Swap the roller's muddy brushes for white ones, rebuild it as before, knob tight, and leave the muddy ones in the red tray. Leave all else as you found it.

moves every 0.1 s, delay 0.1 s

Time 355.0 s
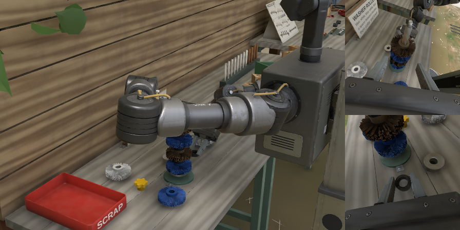C525 R525729639451564441423500564035e618677699 L498663589533564570590500457066e480612477

R500513500
hold
hold
hold
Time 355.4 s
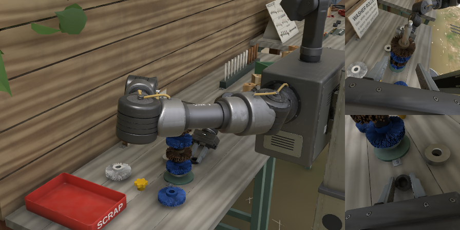C525 R525734639451564441423500564034e618679698 L498663589533564570590500457066e480612477

R500501500500500500525 L505505511
L511510523
L516515534499500500500
L517518539
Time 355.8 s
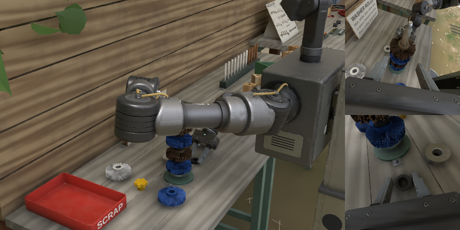C525 R525734639451564441423500564059e618679698 L500666595533564569590500457066e477612486

L517520539
L517519536
L514517530
L510513523e495505529
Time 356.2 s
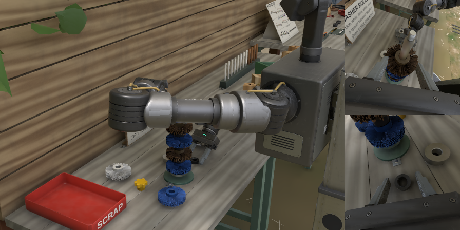C525 R525734639451564441424500564059e618679698 L508673610533565569590499457066e472616503

L506508514
L503504506
hold
L500500500
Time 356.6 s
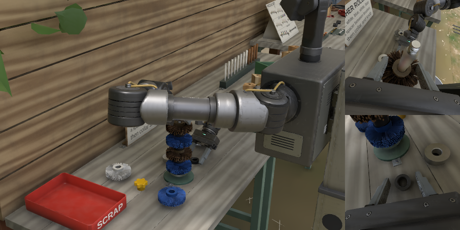C525 R525734639451564441423500564059e618679698 L510677615533564569590500457066e471617508

L500500500500500500460
L500500500500500500460
L500500500500500500460
L501500500500500500460
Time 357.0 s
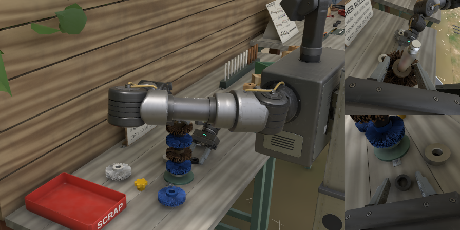C525 R525734639451564441423500564059e618679698 L510677615533564569590500457043e471617508

L500500500500500500490
L500500500500500500490
L500500500500500500490
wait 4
R504484504 L500481500
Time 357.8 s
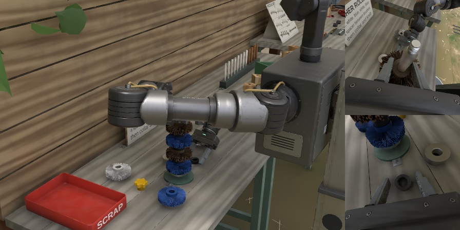C525 R525734639451564441423500564059e618679698 L510677615533564569590500457041e471617508

R508467509 L500461500
R509452510 L501445500
R508447506 L501441500e508462494
R504444499 L501439500
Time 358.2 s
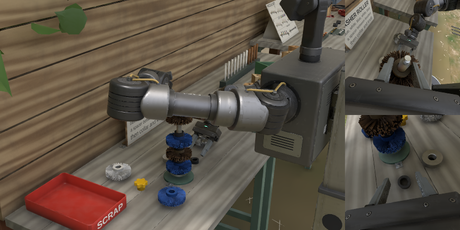C525 R528720642450564442424500565059e620671704 L510661615533564569590500457041e473605506

R500446493 L498442499
R497445488 L488449496500496500500
R496445486 L476460491500492500500
R496445486 L461477485500487500500
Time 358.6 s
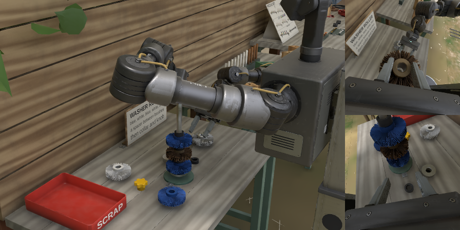C525 R528698639450564442424500565059e615661707 L507639614530565570592500460041e477594501

R496447486 L450494481501484500500e507500472
R496453488 L445507479500482500500e505507471
R497461490 L445513479500483500500
R499478494 L448520479500485501500
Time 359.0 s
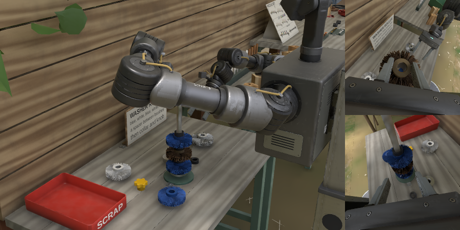C525 R526678634451564442424500565059e608650709 L487637607515564575598500481041e479597491

R500491498 L449525480500486501500
L454530482500488500500
L456533483500490500500
L457536483500491500500
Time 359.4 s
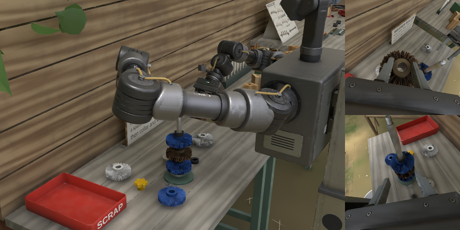C525 R526674633451564442424500564059e607648709 L467648599501564577600500499041e479605484

R500500500 L457537483500492500500e500516491
L458537483500492500500
L458536483500491501500
L458537483500491501500
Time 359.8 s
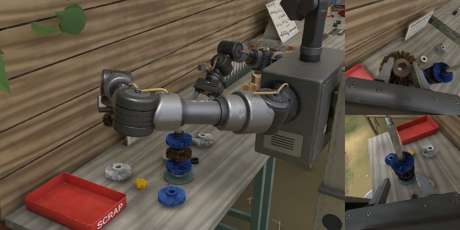C525 R526674633451564441424500564059e607648709 L450663593492564576599500511041e478612482

L459536483500492500500
L458536483500492500500
L458536483500491500500
L458537483500491501500
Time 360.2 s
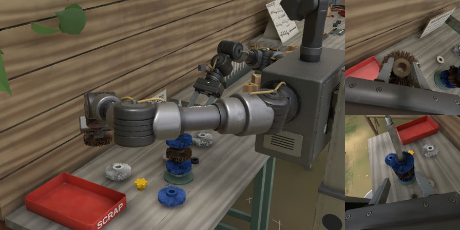C525 R526674633451564441424500564059e607648709 L433678586484564575598500522041e477620483

L459536483500491501500
L458536482500491500500
L458537483500492500500
L462539485500493500500
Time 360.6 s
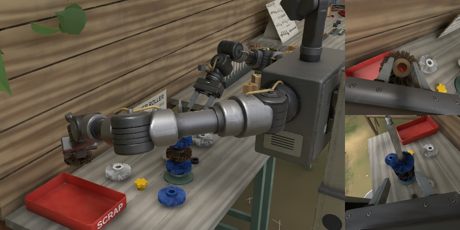C525 R526674633451564441424500564059e607648709 L415693579475564572594500534041e475628488

L467544487500493500500
L477549491500494501500
L486552495
L494546498
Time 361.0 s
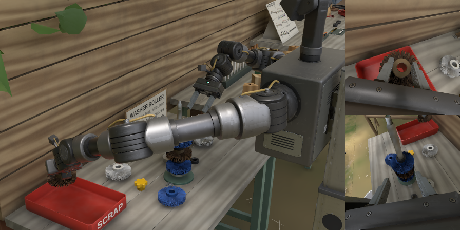C525 R526674633451564441424500564059e607648709 L403711575469564570591500541041e474640496

L499537500
L501523501500499500500
L501511500
L500504500
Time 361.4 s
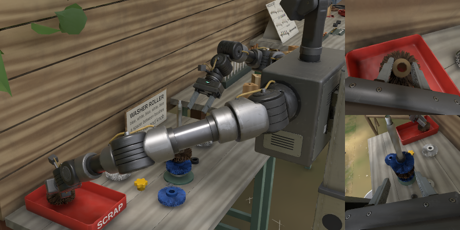C525 R526674633451564441423500564059e607648709 L402725575468564569591500542041e475647500

hold
hold
hold
R492505490 L501501500500500500525
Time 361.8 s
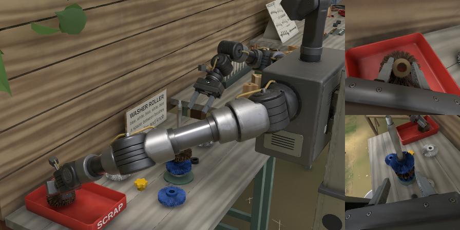C525 R526674633451564441423500564059e607648708 L402725574468564570591500542041e475648501

R484511480
R477516471 L500501500
R474517468
R473519467
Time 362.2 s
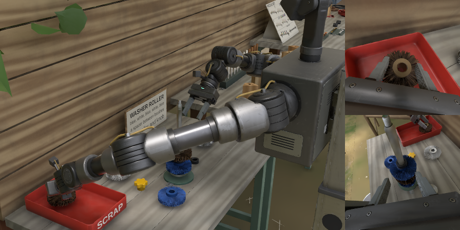C525 R518679623451564441423500564059e596653702 L402725574468564570591500542066e475648500

R474520468
R479518474
R484513480
R491508489
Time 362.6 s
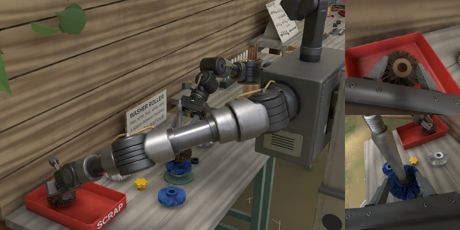C525 R508687612451564441423500564059e586658693 L402725574468564570591500542066e475648500

R496504495
hold
hold
R500500500500500500460
R500500500500500500460
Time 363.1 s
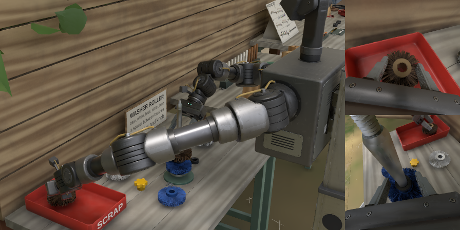C525 R507688611451564441423500564059e585658692 L402725575468564570591500542066e475648500

R500500500500500500460
R501500500500500500460
R501500500500500500465
hold
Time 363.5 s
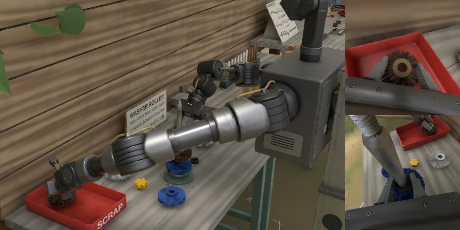C525 R507688611451564441423500564035e585658692 L402725574468564570591500542066e475648500

hold
hold
R500485501 L503483495
R500469501 L507466489500501500500e499472475
R500456500 L518454488500503500500e502462465
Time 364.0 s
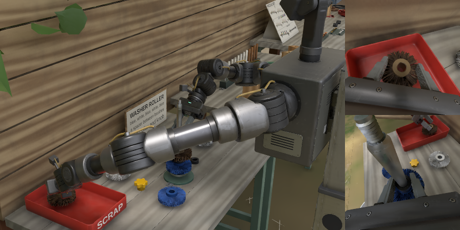C525 R507682611451564441423500564034e583655693 L403719573468564570591500542066e475643495

R500452500 L530456493500507500500
R500451500 L542463502500511500500
R500450500 L551472510500514500500
R500451500 L556478514500515499500
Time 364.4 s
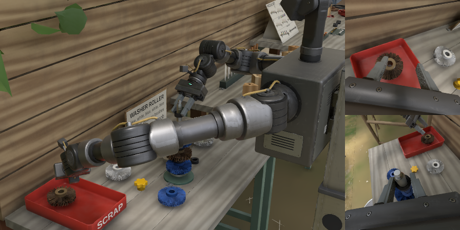C525 R507663611451564441423500564034e579641694 L419704572477564573595501530066e477631482

R499452501 L558480514500516499500
R491456507 L558480514500516500500
R480463515 L558481514500516500500
R468483524 L557481515500516499500
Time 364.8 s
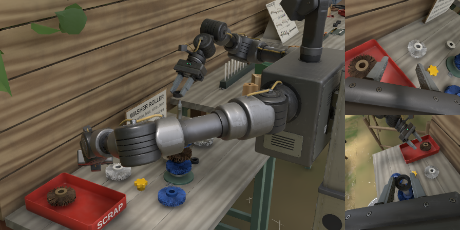C525 R504645614451565441423500564034e577627693 L442696577492564576600501509066e480627475

R461505529 L558480515500517499500
R463528527 L557480515500517499500e501488498
R470542522 L558479515500517500500
R481552515 L558479514500516500500
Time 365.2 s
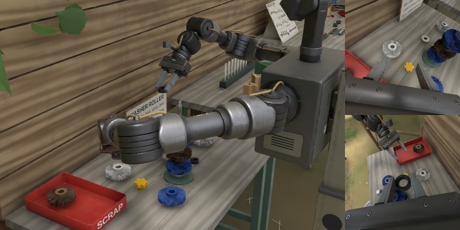C525 R490653624451564441423501564034e575629691 L465688582510564576599500487066e481622474

R490556509 L558480513500516500500
R495559505 L558480513500516499500
R496558504 L555481513500516499500
R496558504 L547483511500513499500
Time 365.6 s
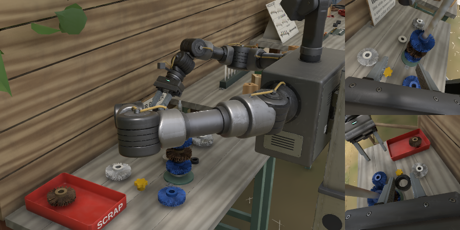C525 R487676627451564441423500564034e576643691 L488680587526564572594500466066e480619476

R496558503 L535488508500510500500e495490510
R496557502 L520493504500506500500
R496557502
R497558503
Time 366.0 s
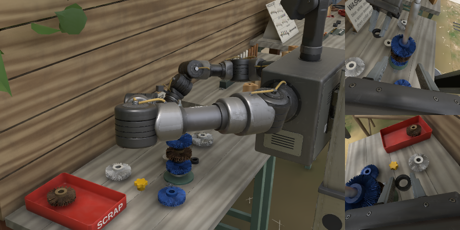C525 R485699628451564441423500564034e578655687 L498677589533565569590500457066e479616479

R497557502
R498558502
R499556501
R500547501
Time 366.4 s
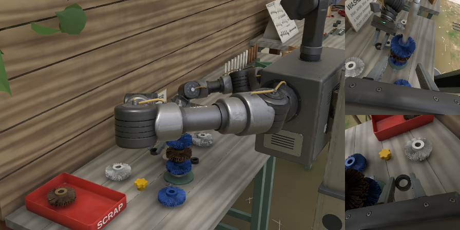C525 R484722629451564441423500564034e578665681 L498677589533565569590500457066e479617479

R500538501
R500524500
R501513500
hold
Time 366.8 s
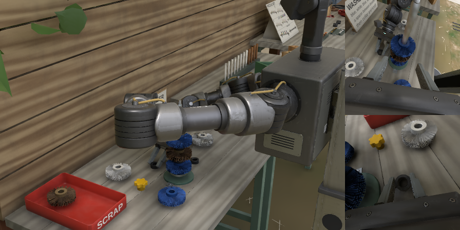C525 R484734629451564441423500564034e577670677 L498677589533564569590500457066e479617479

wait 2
R500501500
hold
R500501500500500499526 L503503507
L507508517
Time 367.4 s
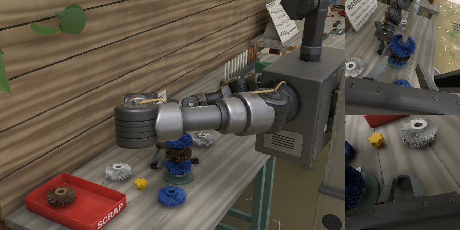C525 R484734629451564441423500564034e577670677 L498677589533564569590500457066e478617480

L512513528
L515516536
L517518539
L518520539e488510546
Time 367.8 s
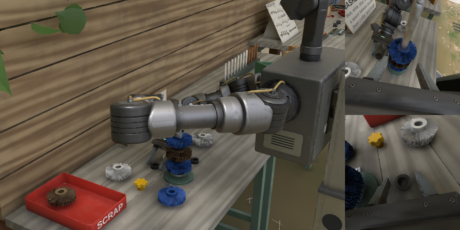C525 R484734629451564441423500564060e577670677 L503682601533565569590500457066e473620495

L516519534e491509541
L513515527
L508510518
L505506510
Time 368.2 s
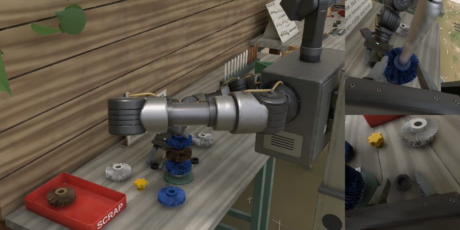C525 R484734629451564441423500564060e577670677 L509689613533565569590500457066e471623509

hold
hold
L500500500
L500500500500500500460
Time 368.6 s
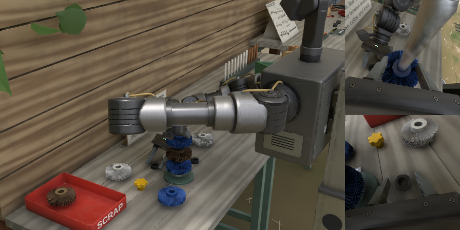C525 R484734629451564441423500564060e577670677 L510691615533564569590500457066e471624510

L500500500500500500460
L500500500500500500460
L500500500500500500460
L500500500500500500460
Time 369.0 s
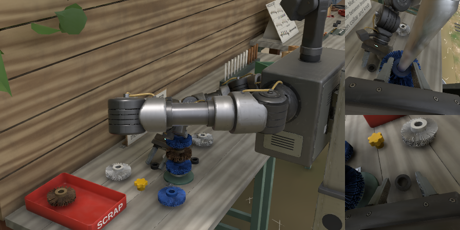C525 R484734629451564441423500564060e577670677 L510691615533564569590500457041e471624510

L500500500500500500490
L500500500500500500490
L500500500500500500490
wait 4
R504483505 L500485500
R509466510 L500469500
R518453513 L500455501
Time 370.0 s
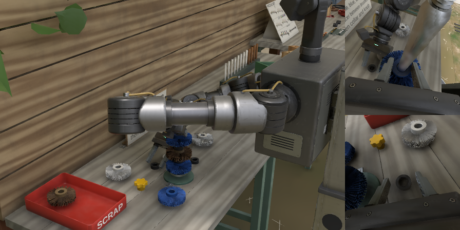C525 R485728631451564441424500564060e579668682 L510685615533564569590500457041e471621509

R527453510e525489531 L500451501e503467494
R534455507 L500449500e505466495
R541460503 L500449500e506467494
R546462500 L501450500e507469495
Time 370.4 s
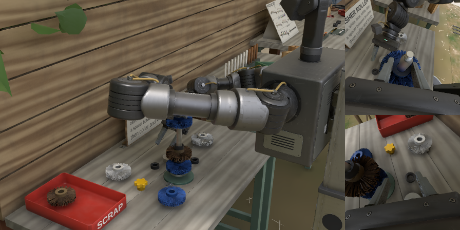C525 R498709634451564442424500565060e591663694 L510665615533565569590500457041e472608507

R547464499 L501450501e507470494
R546464499 L501450500e508472494
R546465499 L501451498e509473493
R542469499 L509454489500503500500e510476487
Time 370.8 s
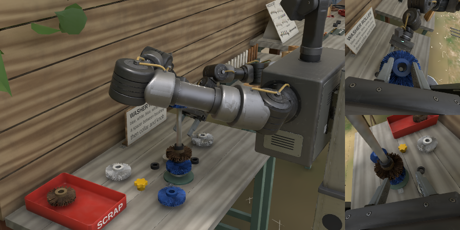C525 R517695634450565442424500565060e604659704 L510645615533564569590500457041e476596504

R533474499 L519462478500505500500e510482480
R520485499 L529479466500509500500e508493472
L536499457500511500500e507503468
L536518456500513499500e504514470
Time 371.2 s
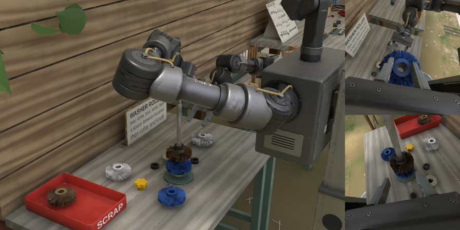C525 R526688633451564442424500564060e610655708 L520636602539565565585500448041e479592494

R499500499500500500500 L532532460500514499500e500521476
L524545472500513499500e495527489
L516554483500511500500e491530500
R500501501 L509560491500509500500e490532508
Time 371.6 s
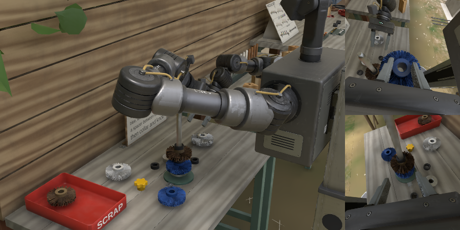C525 R526688633451564442424500565060e610655707 L530652590551564558575500434041e478602489

L504560495500508500500
L503561496500508500500
L503560495500508500500
L503561495499508500500
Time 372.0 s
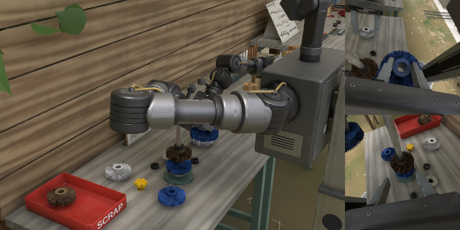C525 R526688633451564442424500564060e610655708 L532677588557564552567500426041e474617493

L503561496499508501500e493534517
L502560497500507501500e496532517
L502561497500506500500e498534515
L502560497500504500500e500535515
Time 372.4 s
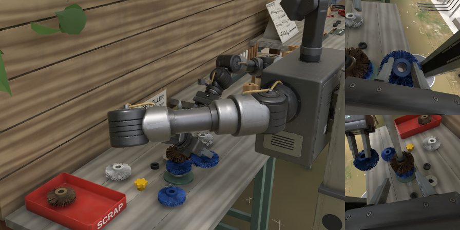C525 R526688633451564442424500564060e610655707 L533702587562564545559500419041e472631500

L501559498500503500500e501534514
L500551499e502530512
L500540500e503525508
L500525500e502515505
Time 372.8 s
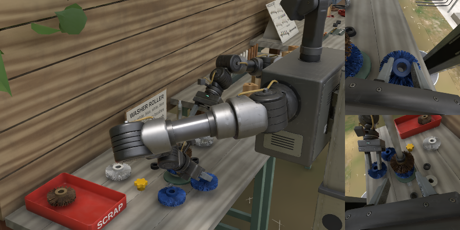C525 R526688633451564442424500564060e610655708 L533723586564564543557499418041e473643505

L500513499
hold
L500501500
hold
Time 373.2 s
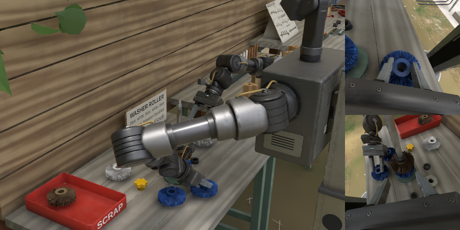C525 R526688633451564442424500564060e610655708 L533726586563564544557500418041e473645506

hold
R492505490 L500501500500500501525
R484510480
R477515471
R473517468
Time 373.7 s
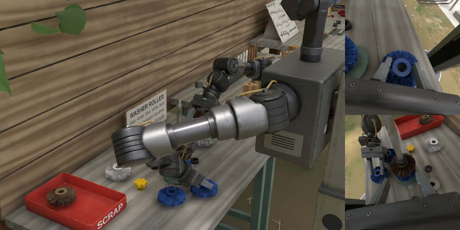C525 R521691627451564441423500564060e603659703 L533726586563564544557500418065e473645506

R473520466
R475520468
R479517473
R484513481
